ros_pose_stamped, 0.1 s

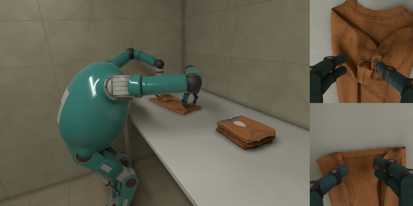R 556 -102 43, 3 1 -100, -99 -14 -3, 45, tips 0 -32 145, 12 31 146, -12 31 146. L 470 178 62, 1 0 -100, 99 13 1, 51, tips 0 35 145, 12 -33 146, -12 -33 146. Base. Camera -101 -1062 490, 36 87 -34, 92 -40 -5
right_pose: {position: {x: 0.5557, y: -0.1017, z: 0.0428}, orientation: {x: -0.754, y: 0.656, z: -0.010, w: 0.012}}
right_gripper: {position: 0.0453}
right_thumb: {thumb_x: 0.0000, thumb_y: -0.0318, thumb_z: 0.1452}
right_index: {index_x: 0.0115, index_y: 0.0306, index_z: 0.1463}
right_middle: {middle_x: -0.0115, middle_y: 0.0306, middle_z: 0.1463}
left_pose: {position: {x: 0.4702, y: 0.1777, z: 0.0623}, orientation: {x: 0.658, y: 0.753, z: 0.006, w: 0.004}}
left_gripper: {position: 0.0510}
left_thumb: {thumb_x: 0.0000, thumb_y: 0.0347, thumb_z: 0.1452}
left_index: {index_x: 0.0115, index_y: -0.0333, index_z: 0.1465}
left_middle: {middle_x: -0.0115, middle_y: -0.0335, middle_z: 0.1463}
base: {forward: 0.0000, left: 0.0000, turn_left: 0.000}

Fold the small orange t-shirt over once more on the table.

right_pose: {position: {x: 0.5543, y: -0.1017, z: 0.0528}, orientation: {x: -0.754, y: 0.656, z: -0.009, w: 0.011}}
right_gripper: {position: 0.0457}
right_thumb: {thumb_x: 0.0000, thumb_y: -0.0316, thumb_z: 0.1452}
right_index: {index_x: 0.0115, index_y: 0.0316, index_z: 0.1465}
right_middle: {middle_x: -0.0115, middle_y: 0.0308, middle_z: 0.1461}
left_pose: {position: {x: 0.4708, y: 0.1770, z: 0.0723}, orientation: {x: 0.658, y: 0.753, z: 0.002, w: -0.001}}
left_gripper: {position: 0.0511}
left_thumb: {thumb_x: 0.0000, thumb_y: 0.0346, thumb_z: 0.1453}
left_index: {index_x: 0.0115, index_y: -0.0338, index_z: 0.1463}
left_middle: {middle_x: -0.0115, middle_y: -0.0338, middle_z: 0.1462}
